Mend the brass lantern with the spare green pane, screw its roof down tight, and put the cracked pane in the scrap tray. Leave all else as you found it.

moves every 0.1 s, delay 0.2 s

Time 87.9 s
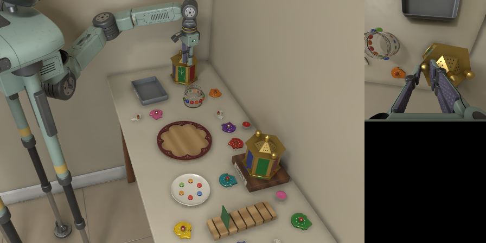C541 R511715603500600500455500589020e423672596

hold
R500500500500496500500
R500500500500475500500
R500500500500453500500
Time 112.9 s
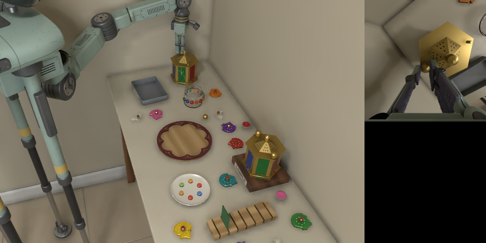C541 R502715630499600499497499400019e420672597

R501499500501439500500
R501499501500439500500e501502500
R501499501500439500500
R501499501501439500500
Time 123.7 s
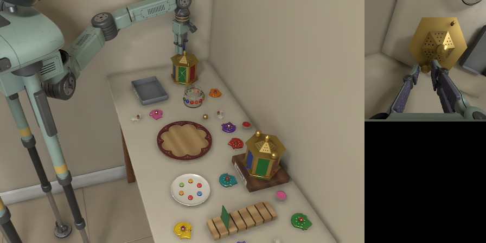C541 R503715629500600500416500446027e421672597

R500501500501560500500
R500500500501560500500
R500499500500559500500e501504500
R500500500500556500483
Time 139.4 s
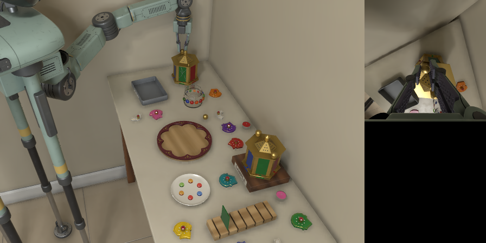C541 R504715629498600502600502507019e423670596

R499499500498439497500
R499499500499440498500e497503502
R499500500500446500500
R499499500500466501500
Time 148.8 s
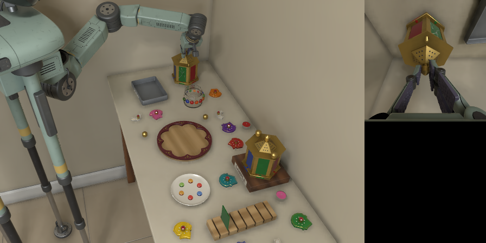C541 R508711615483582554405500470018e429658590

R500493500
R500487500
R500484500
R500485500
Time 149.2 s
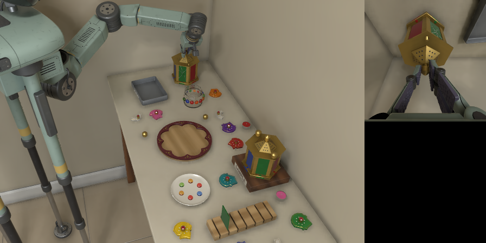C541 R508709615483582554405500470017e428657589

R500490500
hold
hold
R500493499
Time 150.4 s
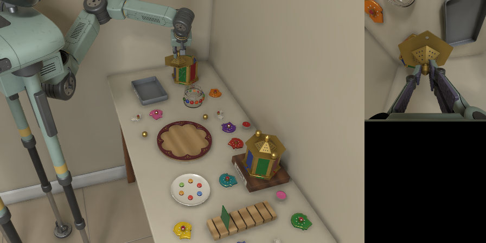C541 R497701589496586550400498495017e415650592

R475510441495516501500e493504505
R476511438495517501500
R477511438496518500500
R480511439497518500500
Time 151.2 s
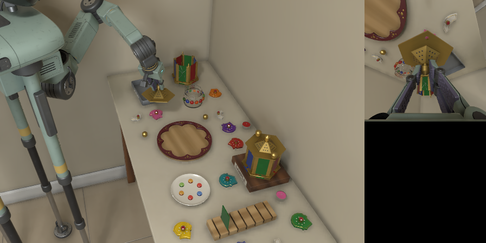C541 R478710537520590538411500545017e419650591

R492511434499520498500e548502473
R496511434500520498500e557514469
R499511435501520497500e558512460
R501512433502521496500
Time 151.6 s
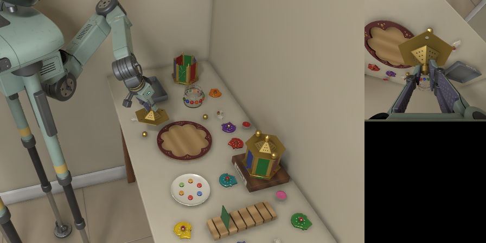C541 R474715509533589531428503569017e439650579

R502511435502520495500
R503511435503520495500e542503441
R503512435504520495500e542516439
R503517444504517496500e533517445
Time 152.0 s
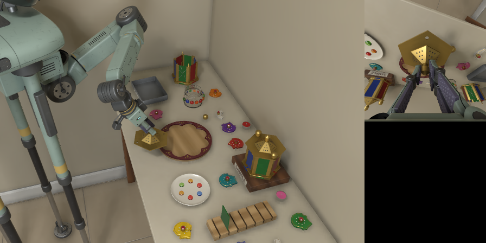C541 R475720481547585523452503588017e460651555

R502523455503513496500e523513452
R501528475501508497500
R500530491
R500523500
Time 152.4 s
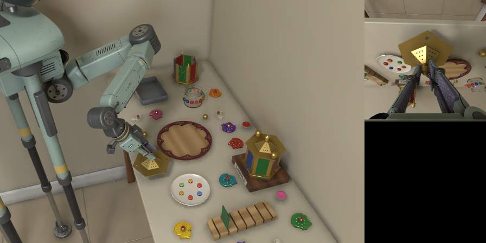C541 R475729462555582517470501595017e470657534

R500515500
R500506500
hold
R500500501
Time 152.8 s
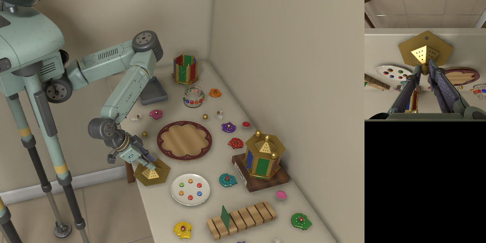C541 R475736462555582516470501596017e472660533

hold
R500500500500500500518
hold
hold
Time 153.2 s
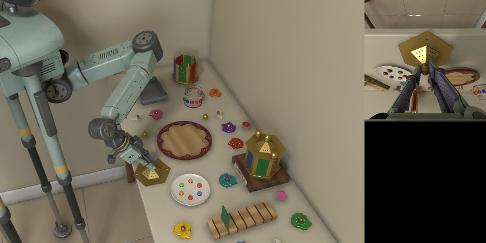C541 R475736462555582516470501595019e472660533

hold
hold
hold
hold
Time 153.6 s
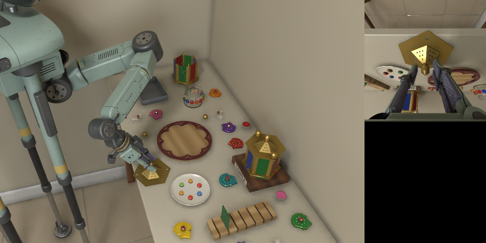C541 R475736462555582516470501595036e472660533

hold
R500494500
R500486501
R501477506499497501500
R503473515496493502497
R507479533491485504497
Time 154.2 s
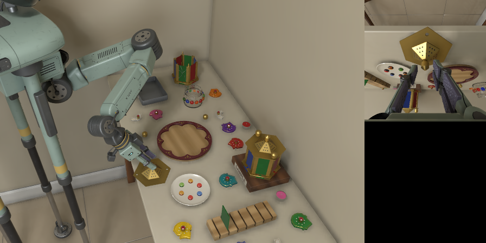C541 R475731463555582517469502595036e470657535

R510488551487477506500e475511569
R512492559485473507500
R512492560486471507500
R512492561488470507500
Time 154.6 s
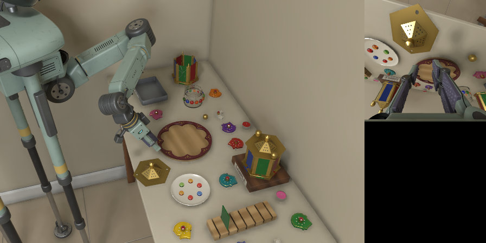C541 R479724482543589516442514580033e460660562

R512492560490470507496
R512492560491470508500
R512492559492470508500e463513532
R512492561494469507500e464501524
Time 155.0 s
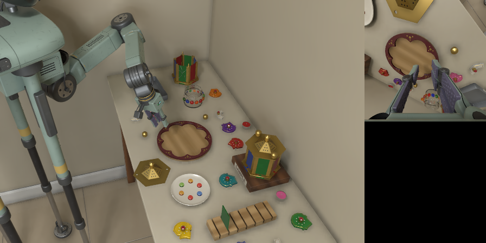C541 R485720508525596515412516544029e441666584

R512492561496468508497e465484516
R512491561497468508500e471482510
R511491559498469507500e481491506
R512491560500469507500e488495504
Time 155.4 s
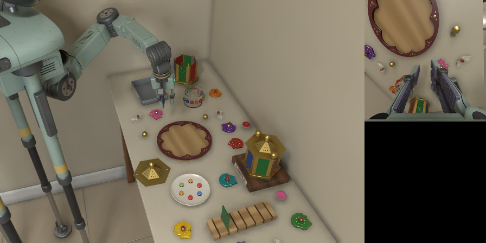C541 R490717534506599514400506497026e426663592

R512492559502469508497
R512491561503468508500
R512491559505470508500
R512491560506469508500
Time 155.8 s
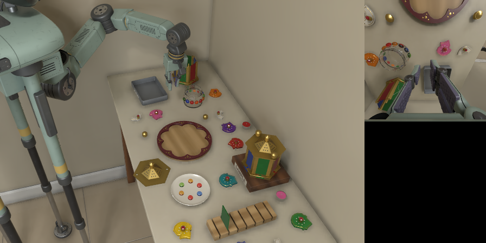C541 R495713560487598513412495452023e423661593

R512492559508470508496
R512492559509471508500e523487483
R512492559511471508500e530491480
R511494552511475508500e533500479
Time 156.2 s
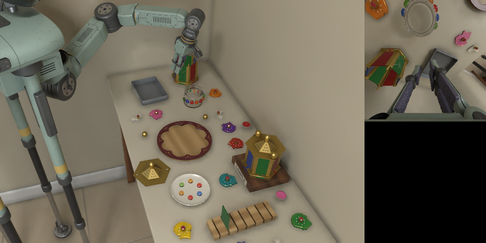C541 R500709586469594511444492417019e430657588

R510501541510480506500e532503479
R506507524507489503500e520502487
R503511508504497501500
R501509500
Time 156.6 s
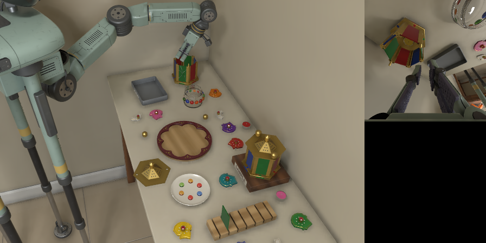C541 R504709604457589511473498404019e442658581

hold
R501500500
R501500500500500500500
hold
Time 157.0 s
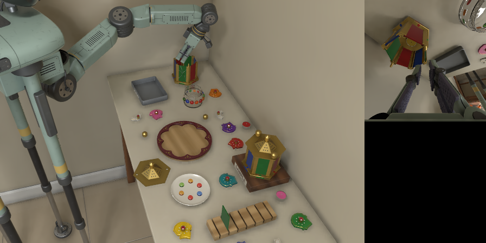C541 R504711605457589512472500404019e442659581

hold
R500505499
R500512499
R500517500
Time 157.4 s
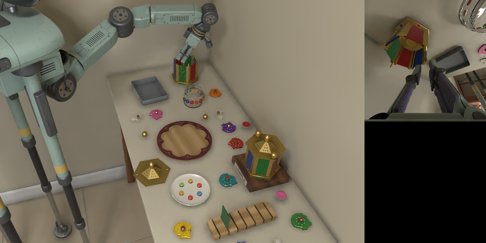C541 R504712604456589512473500404019e442659581

R501519500
R501515499
R500510499
hold
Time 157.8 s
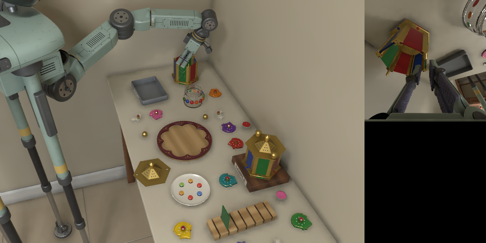C541 R505719604456589512473500404019e442662582

R500502500
hold
R500500500500499500481
hold
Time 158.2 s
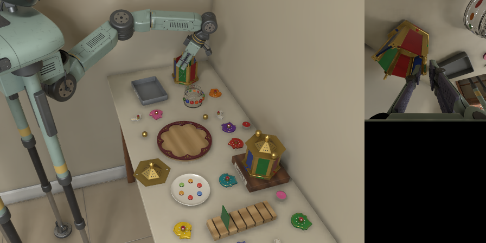C541 R505720604456589512473500404019e442663583

R500500500500500500500
hold
hold
hold
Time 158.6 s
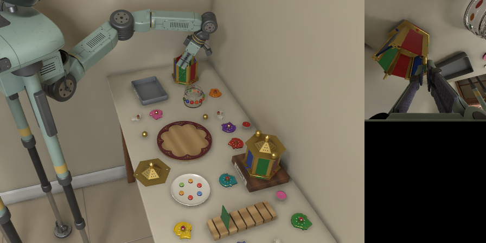C541 R504720604456589512473500404003e442663583

hold
hold
hold
hold
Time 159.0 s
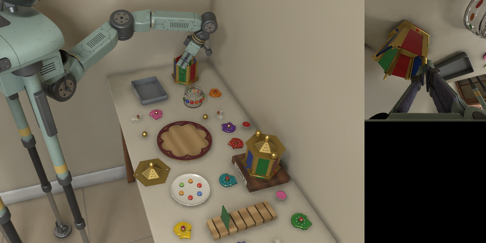C541 R504720604456589512473500404002e442663583

R500493500
R500484500
R500474500
R500468500
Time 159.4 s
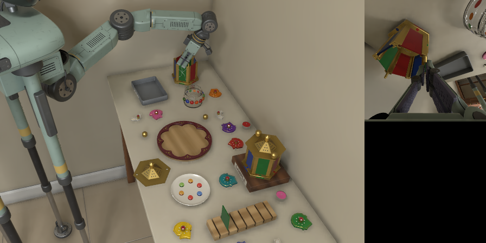C541 R504717604456589512473500404002e442662582

R499464500500500499500
R497465500499500497500e493479495
R494467502498500493500e483475500
R489471501498500491500
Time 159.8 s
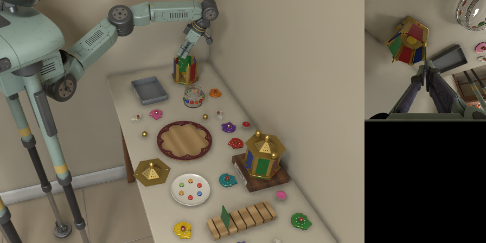C541 R504703604458590511473500404002e441654580

R477484491502497495500
R466498479507493500500
R457510470509491503500e459482511
R451516467510490504500e460489512
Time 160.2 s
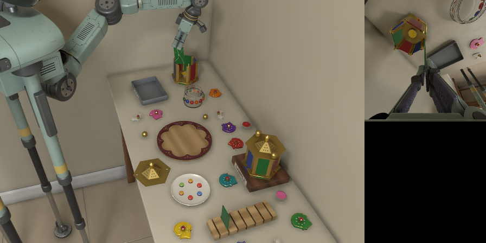C541 R495695600465593514477506403002e426644583

R449520467513488504500e465499514
R451523470516486503500e474501510
R460529481520484503500e489506507
R471532492523482503500e504511505
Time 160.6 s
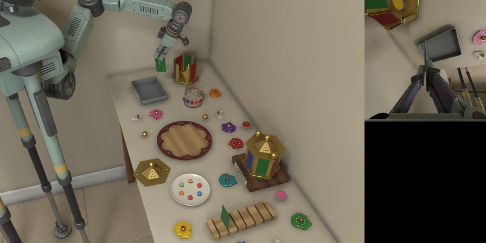C541 R473704587458587526493525403002e411641588

R485527499519485502500e512510502
R493519501514490501500
R497509501507496500500
R499502501502499500500
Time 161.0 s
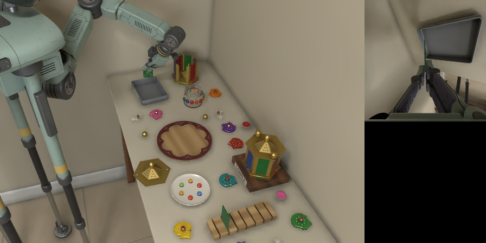C541 R465715585449577539512551415002e414644589

hold
hold
R500507499
R500514499
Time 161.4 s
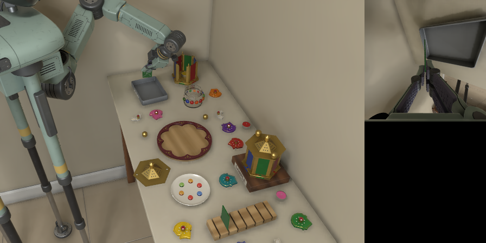C541 R465715585448576540512553416002e414644589

R500519498
R500521498
R500517499
R500512500500500500518
